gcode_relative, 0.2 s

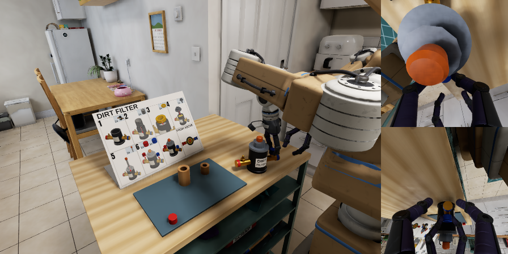R 331 -123 883, 23 53 -82, -92 40 0, 47, tips 0 -32 146, 0 32 147. L 357 -35 897, -9 -16 -98, 86 -50 0, 20, tips 0 18 146, 0 -19 146. Base. Camera -60 650 1362, 75 -51 -43, -58 -81 -4

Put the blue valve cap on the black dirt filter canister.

T1 G91 G1 X-0.5 Y0.2 Z0.3 A0.0 B0.0 C0.0 S46.9
T2 G91 G1 X0.0 Y0.4 Z-8.5 A0.0 B0.0 C0.0 S5.0
